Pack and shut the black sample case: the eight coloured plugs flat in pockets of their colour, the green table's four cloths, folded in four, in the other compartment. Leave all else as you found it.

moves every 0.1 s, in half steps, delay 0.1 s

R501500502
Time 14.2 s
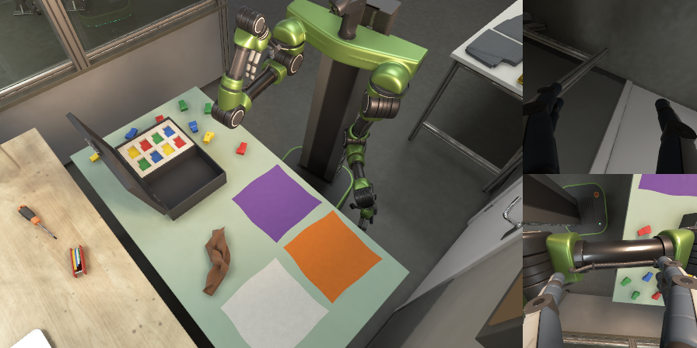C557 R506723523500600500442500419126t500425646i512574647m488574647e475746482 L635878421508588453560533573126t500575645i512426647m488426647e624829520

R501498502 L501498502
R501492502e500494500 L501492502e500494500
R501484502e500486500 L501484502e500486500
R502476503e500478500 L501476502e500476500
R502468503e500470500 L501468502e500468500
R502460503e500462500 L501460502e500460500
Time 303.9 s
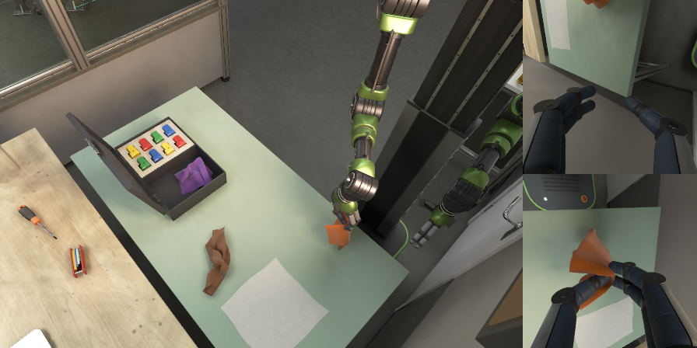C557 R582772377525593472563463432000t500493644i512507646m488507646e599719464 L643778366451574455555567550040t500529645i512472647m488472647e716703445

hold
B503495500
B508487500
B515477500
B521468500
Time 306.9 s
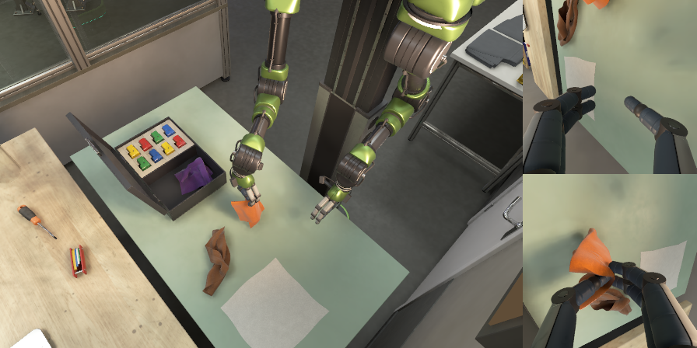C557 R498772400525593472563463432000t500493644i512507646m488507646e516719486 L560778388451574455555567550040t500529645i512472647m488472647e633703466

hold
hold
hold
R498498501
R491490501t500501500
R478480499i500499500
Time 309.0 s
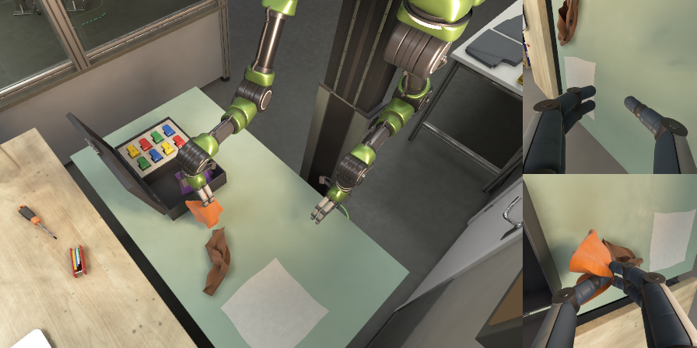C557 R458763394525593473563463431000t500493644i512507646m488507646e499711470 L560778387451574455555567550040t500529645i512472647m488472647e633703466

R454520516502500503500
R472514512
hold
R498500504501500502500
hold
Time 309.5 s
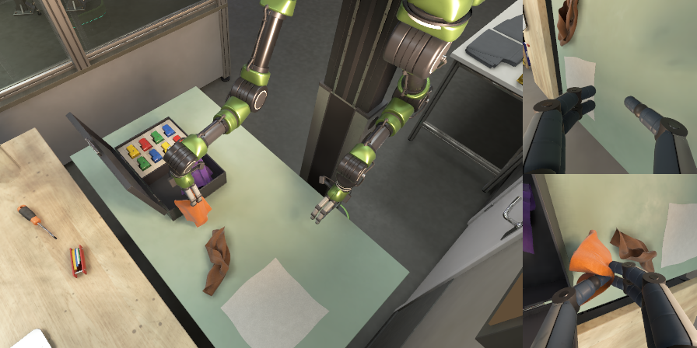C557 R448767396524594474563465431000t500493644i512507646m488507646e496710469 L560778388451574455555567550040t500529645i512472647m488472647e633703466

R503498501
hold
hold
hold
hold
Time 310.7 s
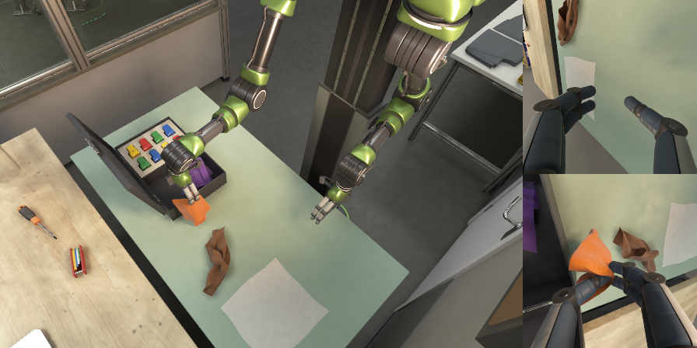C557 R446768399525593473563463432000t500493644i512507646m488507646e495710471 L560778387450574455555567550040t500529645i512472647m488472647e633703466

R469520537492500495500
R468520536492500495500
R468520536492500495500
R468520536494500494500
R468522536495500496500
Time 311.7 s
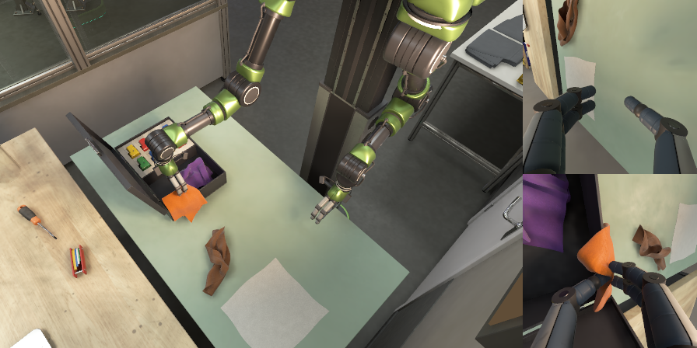C557 R433778413532588465560453435000t500493644i512507646m488507646e490711478 L560778388451574455555567550040t500529645i512472647m488472647e633703466

R473528533
R472528531
R475530529
R475532529501500502500
R477534528
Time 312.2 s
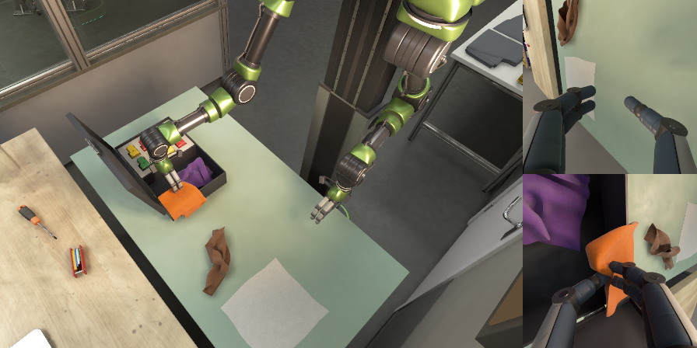C557 R427783419533587464559451436000t500493644i512507646m488507646e486710479 L560778388451574455555567550040t500529645i512472647m488472647e633703466

R477532528502500503500
R479528524
R486522520
R493514511
R497506507
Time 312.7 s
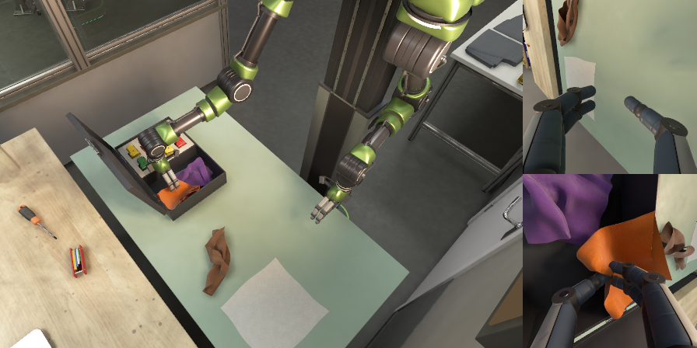C557 R422790424532588465560452435000t500493644i512507646m488507646e483709479 L560778388451574455555567550040t500529645i512472647m488472647e633703466

hold
hold
hold
R500502504504500502500
R496508509506500506500
R492514514511500510500
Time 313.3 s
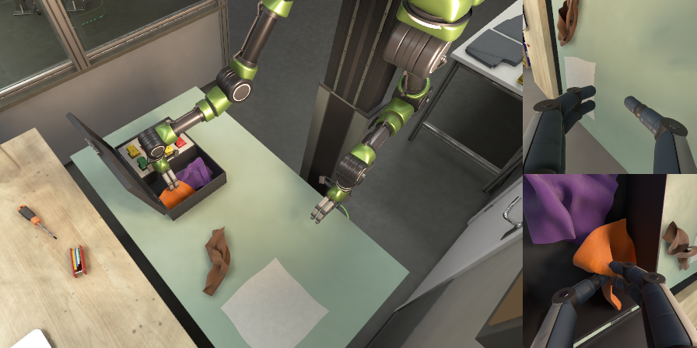C557 R422791425531589466560453435000t500493644i512507646m488507646e483709479 L560778388451574455555567550040t500529645i512472647m488472647e633703466

R488520519513500513500
R487522522517500516500
R486524523519500516500
R486524523522500522500
R486522523526500524500
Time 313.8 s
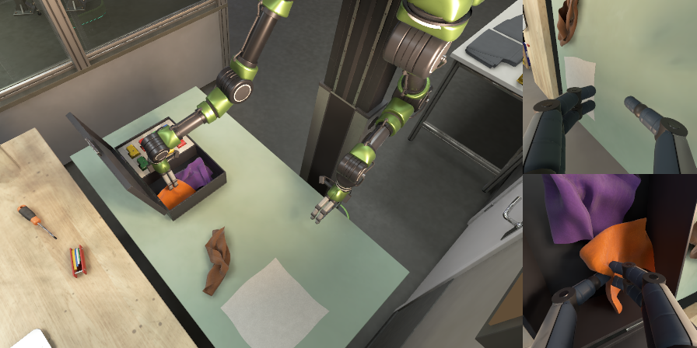C557 R418796429522595477564468430000t500493644i512507646m488507646e483709478 L560778388451574455555567550040t500529645i512472647m488472647e633703466

R487522522528500527500
R489520521528500527500
R490516515526500524500
R493510511521500520500
hold
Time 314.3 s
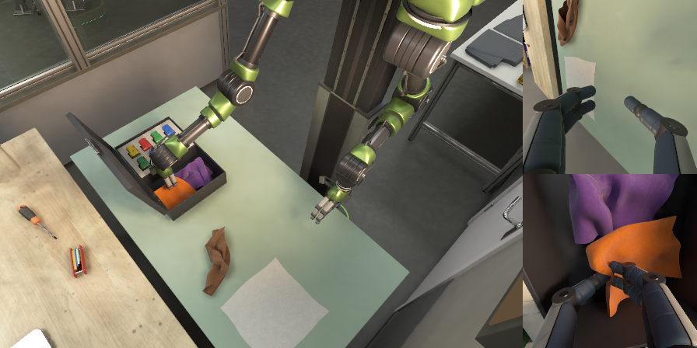C557 R415800433505600495567493426000t500493644i512507646m488507646e484708474 L560778388451574455555567550040t500529645i512472647m488472647e633703466

hold
hold
hold
R503498501502500503500m500500501
R503498498506500506500t500499500i500501500m500501500
R507498496t500493501i500506501m500507501
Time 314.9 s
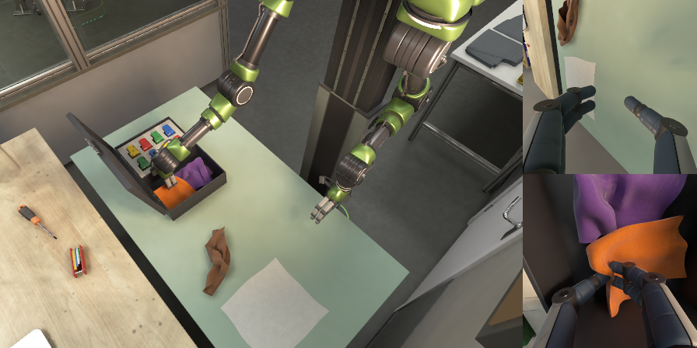C557 R415801434502600498567497426000t500493644i512507646m488507646e484707473 L560778388451574455555567550040t500529645i512472647m488472647e633703466

R508498493t500490501i500509500m500509500
Rt500491501i500508501m500508501
R505496497i500505500m500505500
R501486502i500503500
R499476505
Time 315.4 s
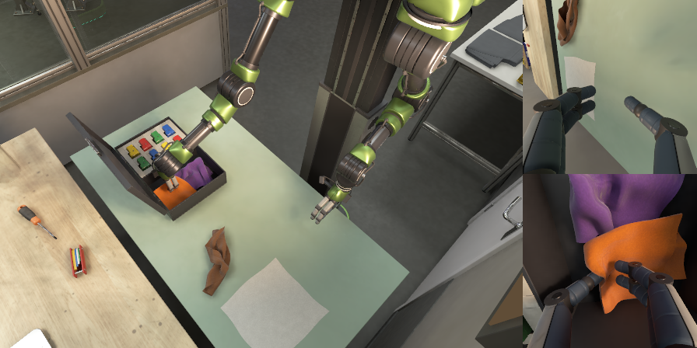C557 R416801433500600500567500426016t500483646i512516647m488516647e485707472 L560778388451574455555567550040t500529645i512472647m488472647e633703466

R495464510
R494458513
R491446512
R494436509
R501428502
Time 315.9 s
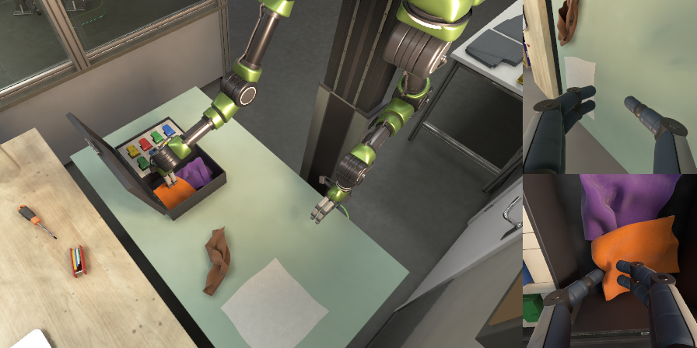C557 R415794434500600500568500426018t500482646i512517647m488517646e487709475 L560778388451574455555567550040t500529645i512472647m488472647e633703466

R509422492
R522428482
R527436475
R523458479
R513476487
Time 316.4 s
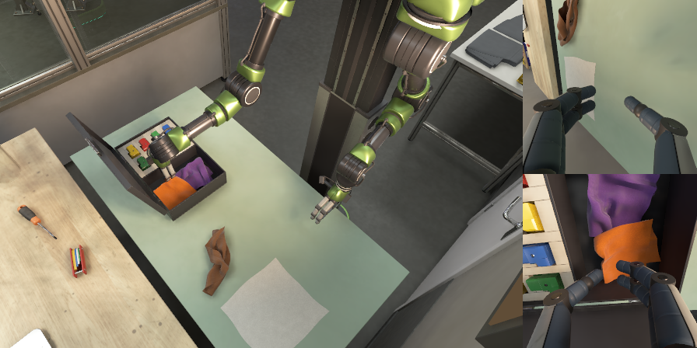C557 R416780432500600500568500426018t500482646i512517647m488517646e491712477 L560778388451574455555567550040t500529645i512472647m488472647e633703466

R505492497
hold
hold
hold
R514504508
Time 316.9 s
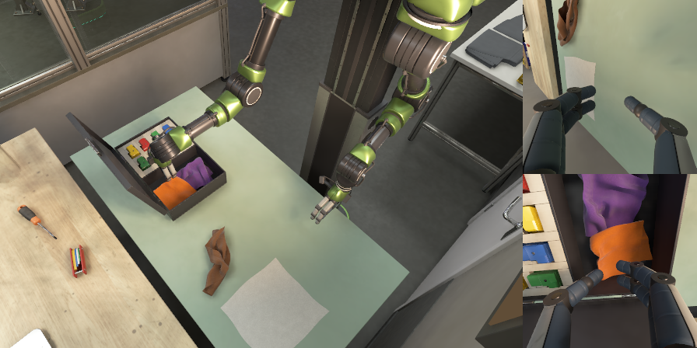C557 R418777431500600500568500426018t500482646i512517647m488517646e492712477 L560778388451574455555567550040t500529645i512472647m488472647e633703466

R528510516
R547522528
R561530535
R570536542
R572540545
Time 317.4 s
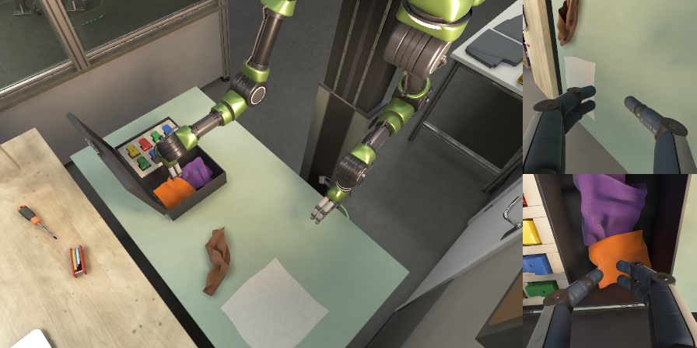C557 R424780434500600500568500426018t500482646i512517647m488517646e496714481 L560778388451574455555567550040t500529645i512472647m488472647e633703466

R571542548
R567544548
R559554544
R549562538
R533562527
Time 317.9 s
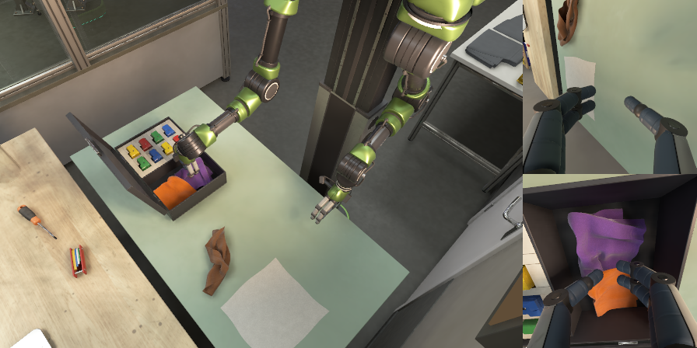C557 R437789443500600500568500426018t500482646i512517647m488517646e508719491 L560778388451574455555567550040t500529645i512472647m488472647e633703466

R520554518
R510534508
hold
hold
hold
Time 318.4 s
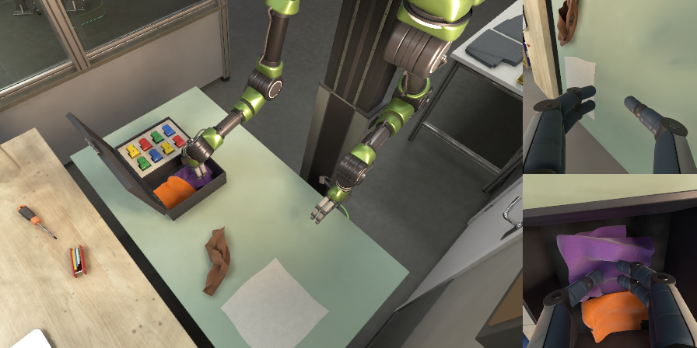C557 R442799446500600500568500426018t500482646i512517647m488517646e510720494 L560778388451574455555567550040t500529645i512472647m488472647e633703466

hold
R501510502
R501520502
R500524500
R500522500
R500516500
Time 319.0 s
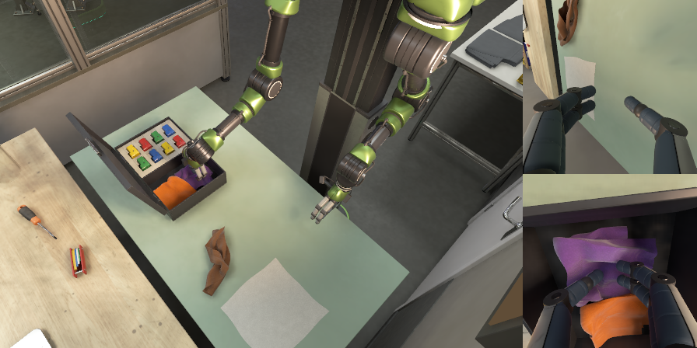C557 R442801447500600500568500426018t500482646i512517647m488517646e510720493 L560778388451574455555567550040t500529645i512472647m488472647e633703466

R500510500
R501506502
hold
hold
hold
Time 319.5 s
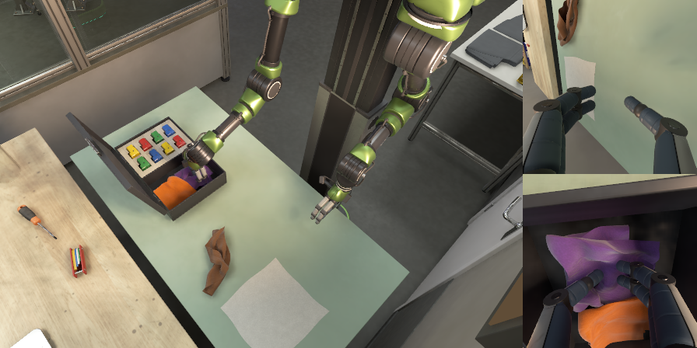C557 R442804447500600500568500426018t500482646i512517647m488517646e509719493 L560778388451574455555567550040t500529645i512472647m488472647e633703466

R502500499
R503500498
R508502493
R512500488m500501501
R516500483t500499499
R517500482
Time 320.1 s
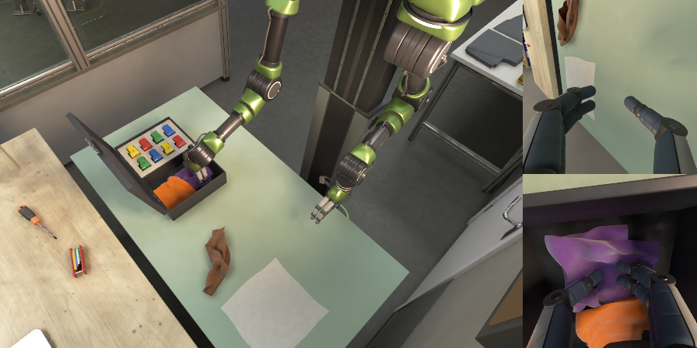C557 R443804445500600500568500426018t500482646i512517647m488517647e509719492 L560778388451574455555567550040t500529645i512472647m488472647e633703466

R517500485
R515500486
R511498491t500500501
R507492496t500499501i500499500m500499500
R499476503t500503499i500497499m500496499
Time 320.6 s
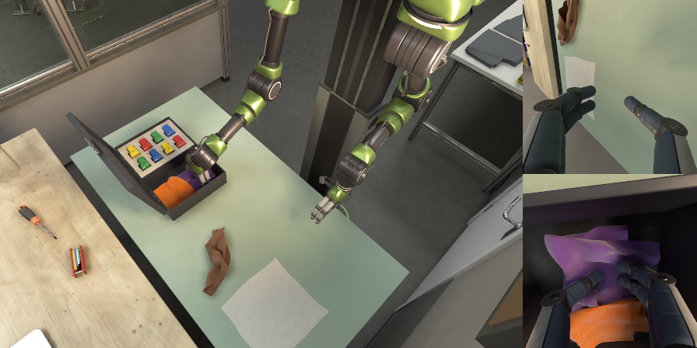C557 R446803442500600500568500426019t500481645i512517647m488517647e510719492 L560778388451574455555567550040t500529645i512472647m488472647e633703466

R495458508t500505498i500495498m500495498
R487442517t500502499i500499499m500499499
R478436525t500497501i500504501m500504501
R469446537t500487501i500514501m500514501
R463462543i500513501m500514501
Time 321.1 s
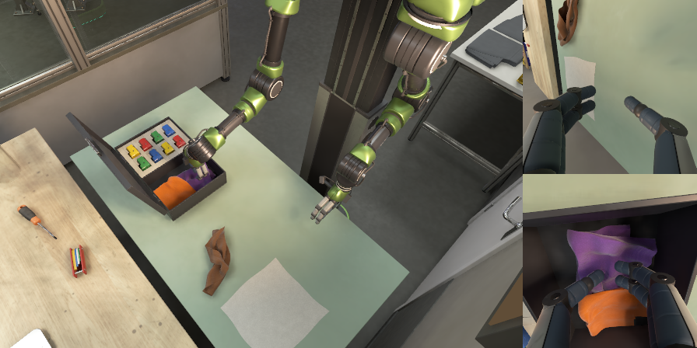C557 R443794445500600500568500426017t500482645i512516646m488516646e511720494 L560778388451574455555567550040t500529645i512472647m488472647e633703466

R465482540m500510500
R474494530
R485500518
R494502509
hold
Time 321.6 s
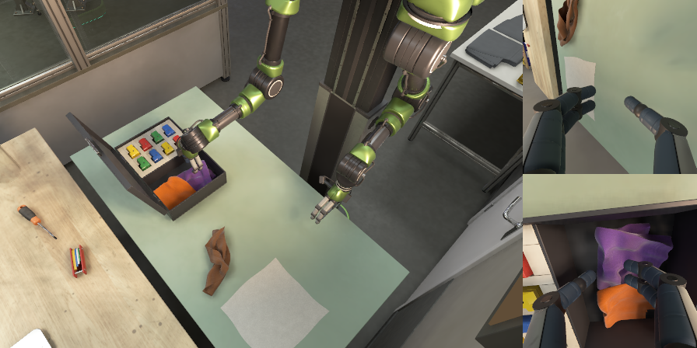C557 R437791451500600500568500426039t500472645i512528647m488528647e511720496 L560778388451574455555567550040t500529645i512472647m488472647e633703466

hold
hold
R503512505
R503526510
R503540510
R501544506
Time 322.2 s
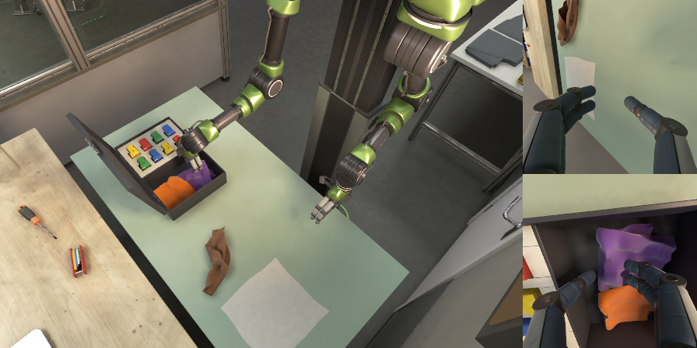C557 R438793452500600500568500426039t500472645i512528647m488528646e511720496 L560778388451574455555567550040t500529645i512472647m488472647e633703466

R501538502
R501530502
R501520502
R501512502
R501506502
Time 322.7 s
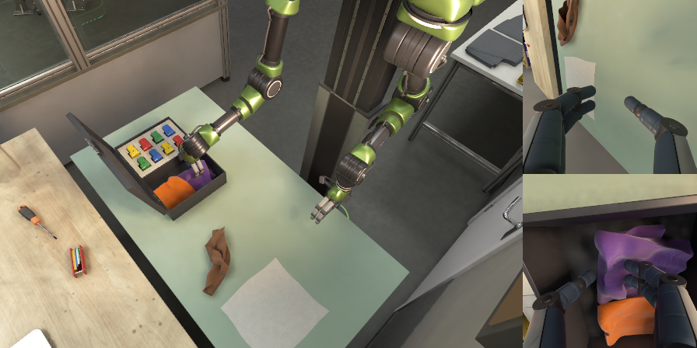C557 R438801453500600500568500426039t500472645i512528647m488528646e510720495 L560778388451574455555567550040t500529645i512472647m488472647e633703466

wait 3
Ri500499500m500499500
Rt500503500i500497500m500497500
Rt500500501i500499500m500499500
Rt500503500i500497500m500497500
Rt500501500i500499500m500498500
Rt500503499i500497499
Rt500503500i500497500m500497500
Rt500501500i500499500m500499500
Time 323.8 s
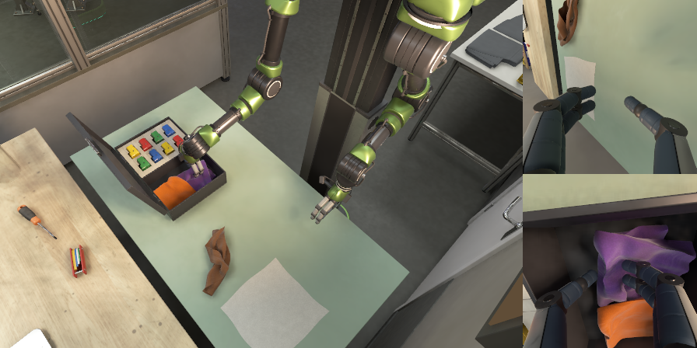C557 R437801453500600500568500426033t500475645i512524646m488524646e510720495 L560778388451574455555567550040t500529645i512472647m488472647e633703466

Rt500503500i500498500m500497500
Rt500500501i500500501m500499500
Rt500503499i500498499m500497499
Rt500501500i500498500m500499500
Rt500503499m500498499
Rt500502501i500498501m500498501
Rt500500501i500499500m500500501
Rt500502499i500498499m500498500
Rt500504499i500497499m500497499
hold
Ri500498500
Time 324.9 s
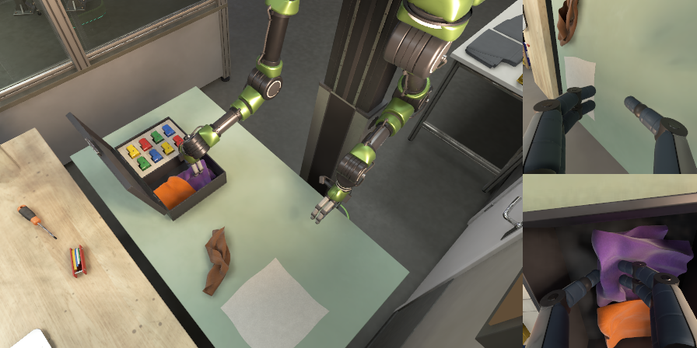C557 R437801453500600500568500426022t500481645i512519646m488519646e510720495 L560778388451574455555567550040t500529645i512472647m488472647e633703466

Ri500498500m500498500
Rt500501500
Rm500498500
Rt500501500i500499500
Rt500501500i500499500
Rt500501500i500498500m500499500
Rt500501500
Rt500501500m500499500
Rt500501500m500499500
Rt500501500i500499500
Rt500501500m500499500
Rt500501500i500499500m500499500
Rt500501500i500499500m500498500
Rt500502500i500498500
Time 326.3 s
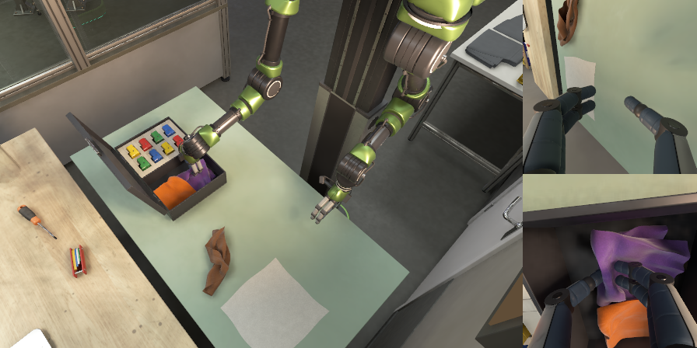C557 R437801453500600500568500426009t500487644i512513646m488513646e510720495 L560778388451574455555567550040t500529645i512472647m488472647e633703466

Rt500503499m500497499
Ri500497499
Rt500503499
Rm500498500
Rt500501500
Ri500499500
hold
Rt500501500i500499500
Ri500499500m500499500
hold
Rt500501500i500499500
Rm500499500
R502494499
R502488499
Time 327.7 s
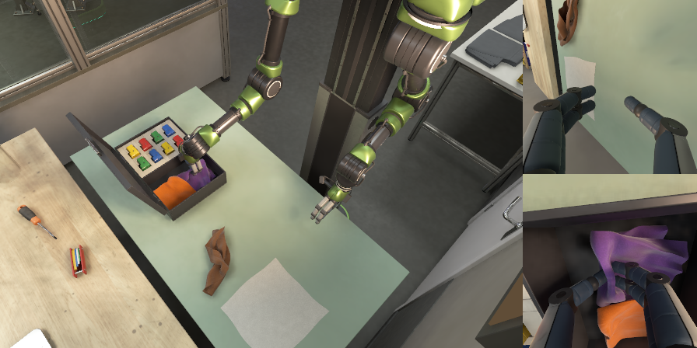C557 R437801453500600500568500426002t500491644i512510645m488509645e510720495 L560778388451574455555567550040t500529645i512472647m488472647e633703466

R503476498
R505464497
R507456496496500498500
R509452495492500495500
R510452494489500490500
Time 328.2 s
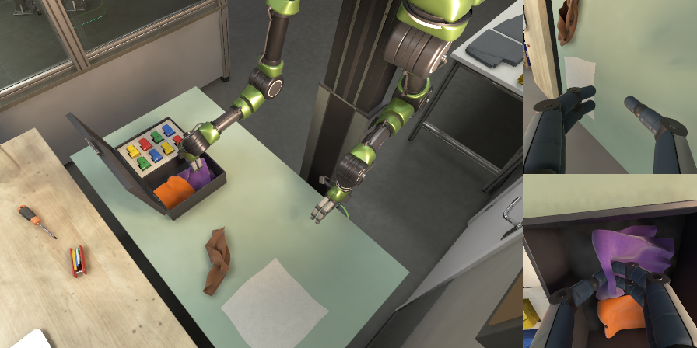C557 R438796452501600499568499426001t500491644i512510645m488509645e511720496 L560778388451574455555567550040t500529645i512472647m488472647e633703466

R513452490488500488500
R516454488487500487500
R518456487487500487500
R518456487486500488500
R517456485487500489500
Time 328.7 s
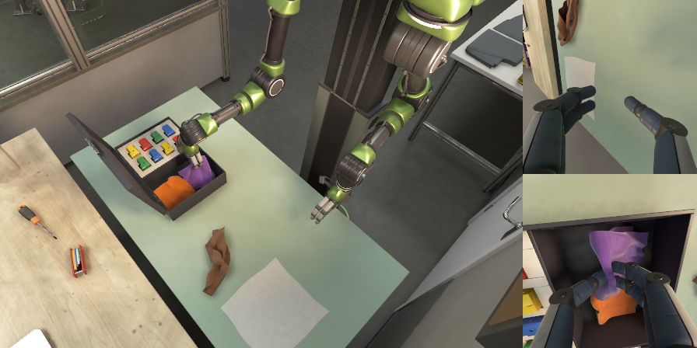C557 R441786449508599491567488427001t500491644i512510645m488509645e512720498 L560778388451574455555567550040t500529645i512472647m488472647e633703466

R518456484488500488500
R519456481489500490500
R519458481492500491500
R520458479490500492500
R521460480490500492500
